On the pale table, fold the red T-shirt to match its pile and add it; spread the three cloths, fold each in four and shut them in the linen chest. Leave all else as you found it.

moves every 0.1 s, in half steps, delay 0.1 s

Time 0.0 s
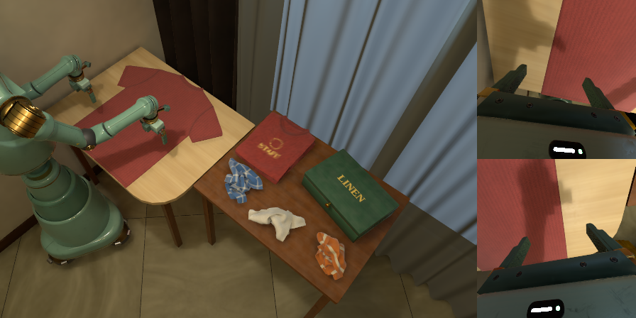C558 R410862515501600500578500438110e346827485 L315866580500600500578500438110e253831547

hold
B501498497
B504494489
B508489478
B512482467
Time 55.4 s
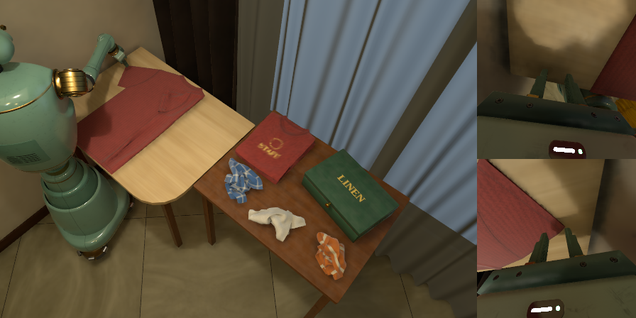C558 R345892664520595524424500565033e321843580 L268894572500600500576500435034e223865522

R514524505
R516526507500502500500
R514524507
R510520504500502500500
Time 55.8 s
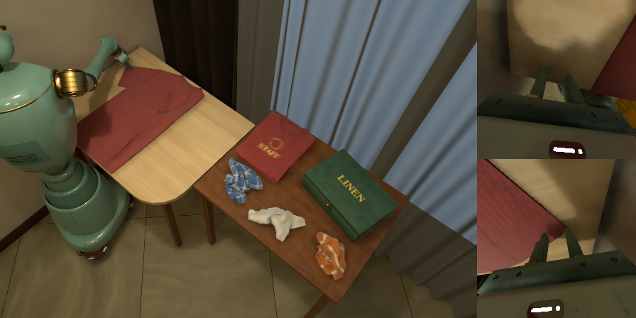C558 R348896666521595523425500566033e323842581 L268894572500600500576500435034e222865523

R508512502
R504504502
hold
R500500498
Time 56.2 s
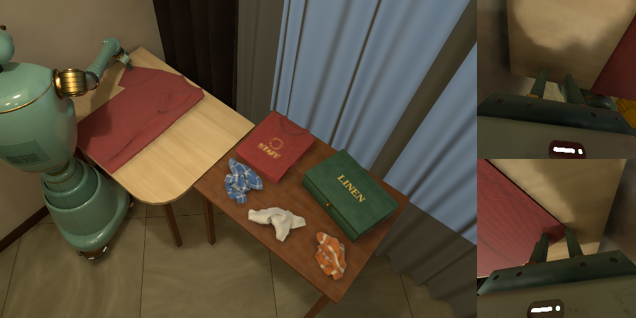C558 R350899666521595523425500566033e325841582 L268894572500600500576500435034e222865523

hold
hold
R500504500
R500506500
R500506498
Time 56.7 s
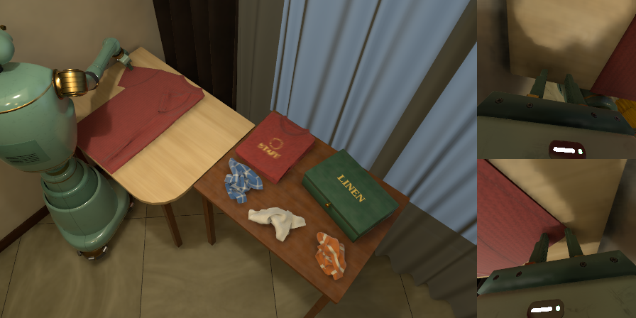C558 R350900666521595523425500566033e325841582 L268894572500600500576500435034e222865523

hold
hold
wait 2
R502508498498500500493
R504506496
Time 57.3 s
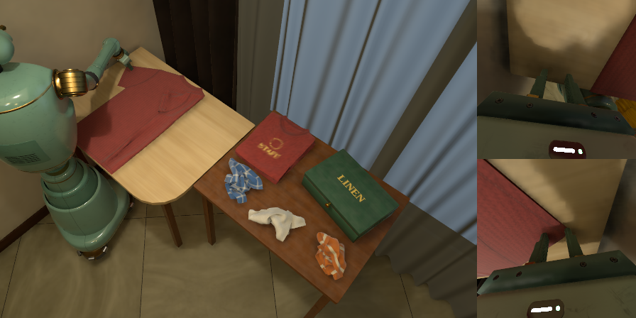C558 R350900666521595523425500566026e325841582 L268894572500600500576500435034e222865523

R508506494498500500493
R508506494
R508506492500500500493
R508506492
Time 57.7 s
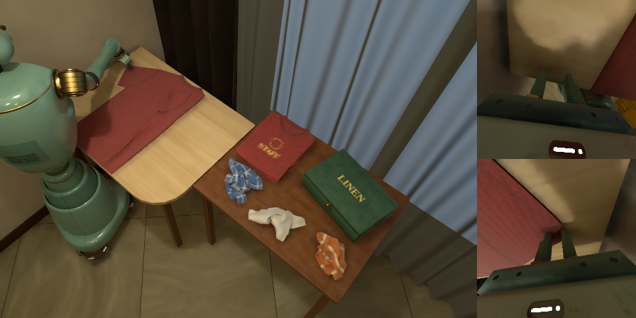C558 R351900666520595523425500566013e325842582 L268894572500600500576500435034e222865523

R508506492498500500495
R508508492
R508506494500500500495
R506506494
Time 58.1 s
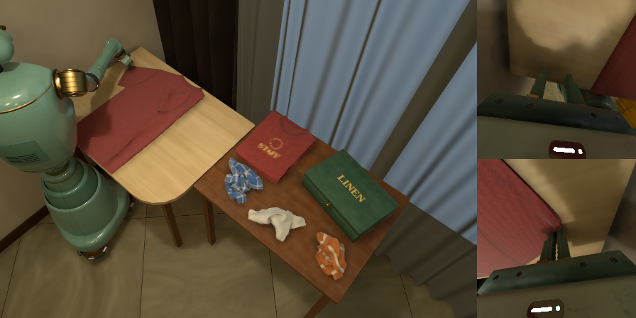C558 R352900664520595523425500566002e325843581 L268894572500600500576500435034e222865523

hold
hold
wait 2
R504498494
R508488492498500498500
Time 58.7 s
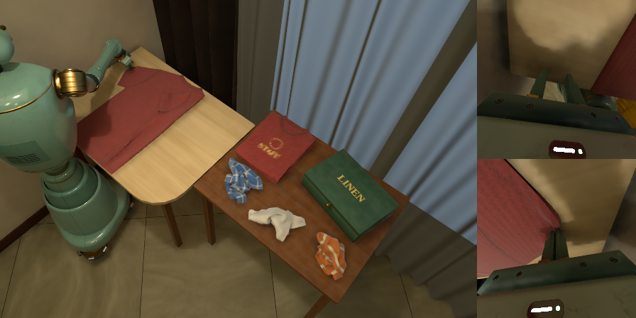C558 R353899664520595523425500566002e325844580 L268894572500600500576500435034e222865523

R510472492
R512458491
R512454489
R514454489
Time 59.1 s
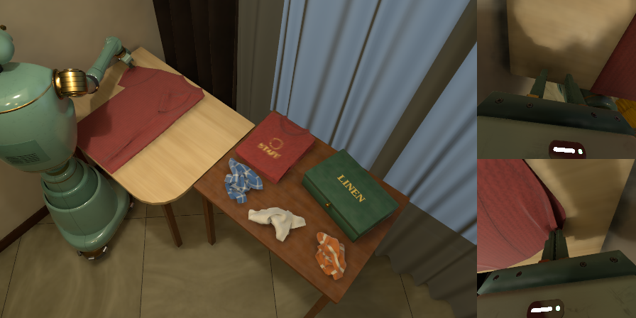C558 R355892662521595523425500566002e324845579 L268894572500600500576500435034e223865523

R514456489
R513456487
R513456487
R513458487
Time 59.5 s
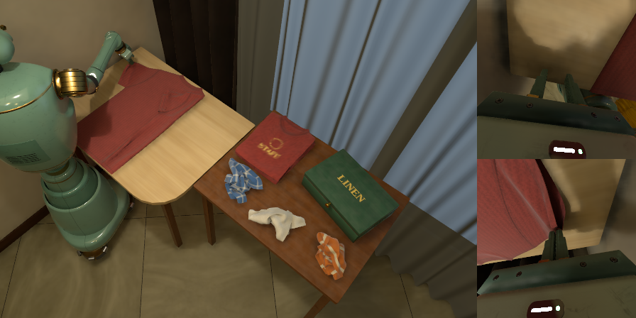C558 R357883659521595523425500566002e324845579 L268894572500600500576500435034e223865523

R512466489
R508478494
R506488498
R502496498500502500500
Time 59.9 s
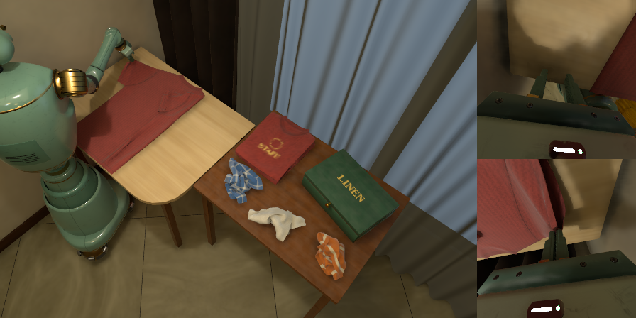C558 R360877658521595523425501566002e325844579 L268894572500600500576500435034e222865523

hold
hold
R500498500
B497497500
B490492500
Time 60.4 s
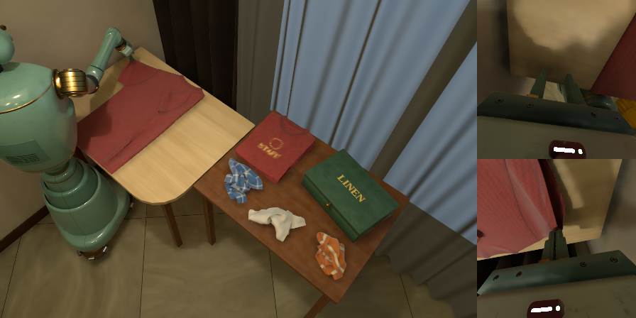C558 R360877658521595523425501567002e324845579 L268894572500600500576500435034e222865523

B481485499
B474479499
B469475499
B467473498
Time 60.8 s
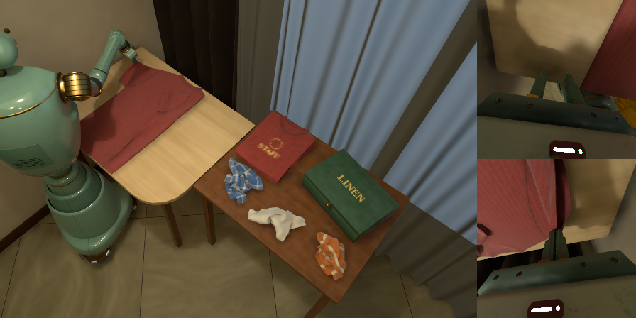C558 R367877651521595522426501567002e331844573 L275894566500600500576500435034e229865516

B470476498
B474479499
B482485499
B491492499
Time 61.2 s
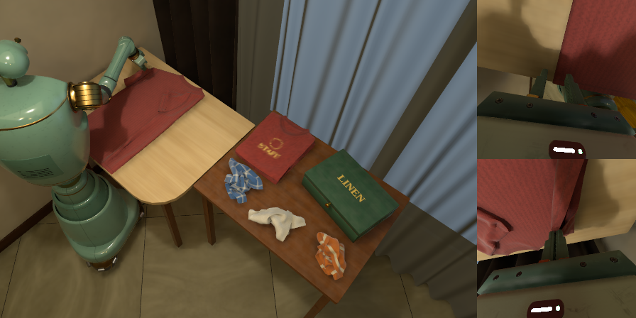C558 R380877639521595523426500567002e344844561 L288894554500600500576500435034e241865505

hold
hold
hold
hold
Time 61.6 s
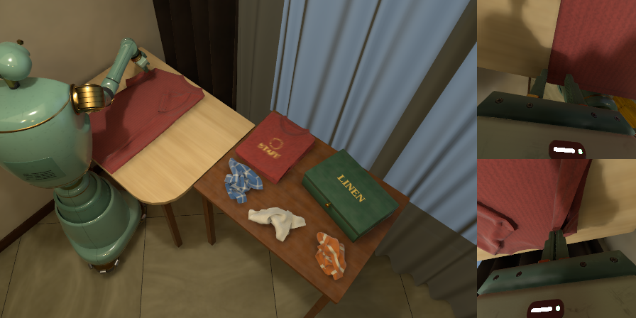C558 R382877637521595522426501567002e346844559 L290894553500600500576500435034e244865503

hold
hold
hold
hold
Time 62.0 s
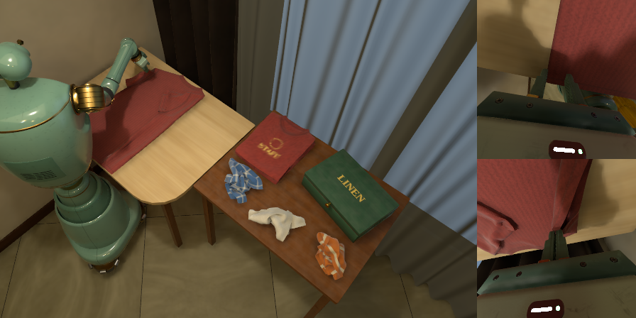C558 R382877637521595522426501567002e346844559 L290894553500600500576500435034e244865503

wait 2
L498500498500494500500
L498500496500488500500
L498498492500480500500
L496500492500474500500
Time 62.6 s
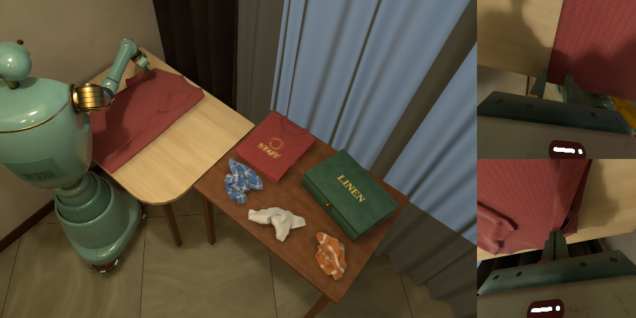C558 R382877637521595522426501567002e346844559 L290894552500600500580500439034e245865501

L496500492500472500500
L496500492500470500500
L498502492500470500500
L498502494500470500500e496500494
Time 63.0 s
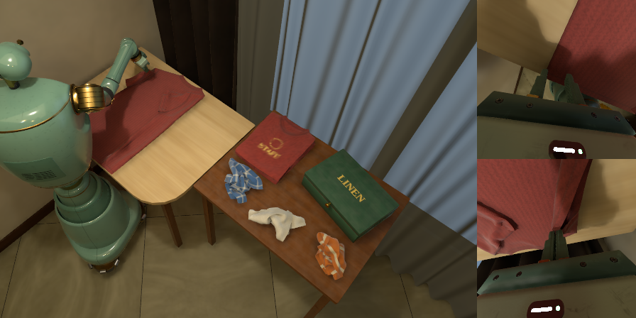C558 R382877637521595522426501567002e346844559 L289895551500600500591500458034e247865497

L498504494500470500500
L496504496500472500500
L498504496500472500500e498502494
L498504496500472500500
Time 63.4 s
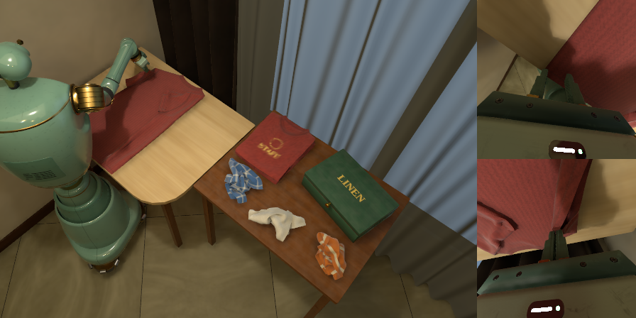C558 R382877637521595522426501567002e346844559 L288895550500600500597500476034e247865496

L498508498500474500500
L500512498500478500500
L500518498500488502500
L500518500
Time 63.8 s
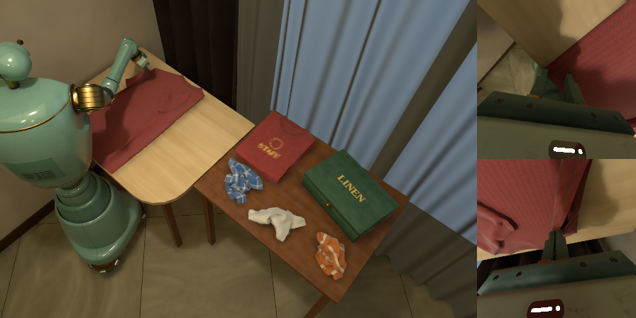C558 R382877637521595522426501567002e346844559 L288898549500600500600500497034e246865495

L500510500
hold
hold
L500500500
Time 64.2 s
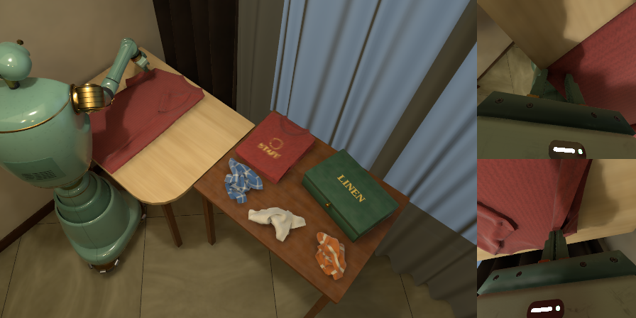C558 R382877637521595522426501567002e346844559 L288900549500600500600500497034e244865496

L500502500
L500504500
L500506500
L500506498
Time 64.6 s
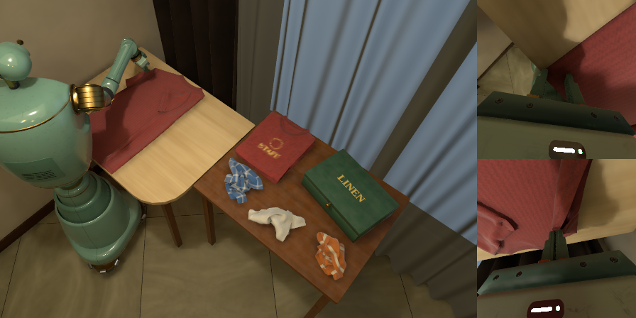C558 R382877637521595522426501567002e346844559 L288901549500600500600500497034e244865496

L500504498
L500504500
hold
hold
L500504498500500500490
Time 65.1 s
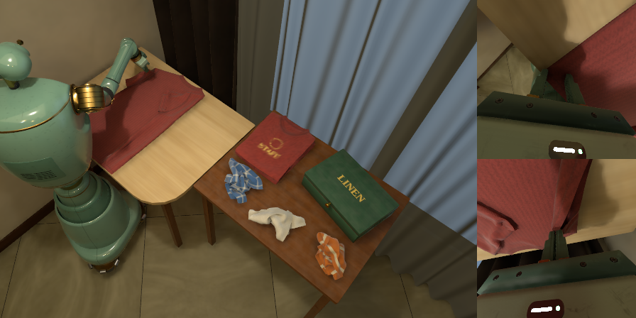C558 R382877637521595522426501567002e346844559 L288901549500600500600500497034e243865496

L502504498500500500490
L506504500500500500492
L508504500
L508504498500500500494
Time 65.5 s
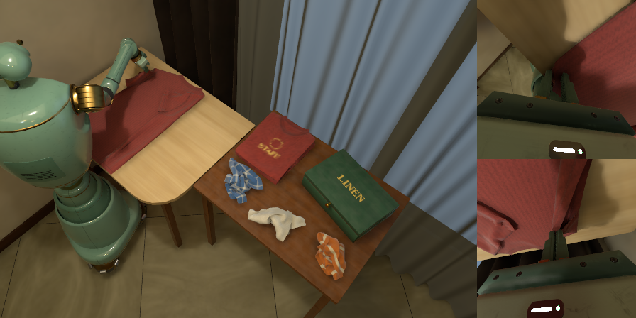C558 R382877637521595522426501567002e346844559 L289901550500600500600500497018e243865497

L510504498
L510504498500500500495
L508504498
L508504498500498500495
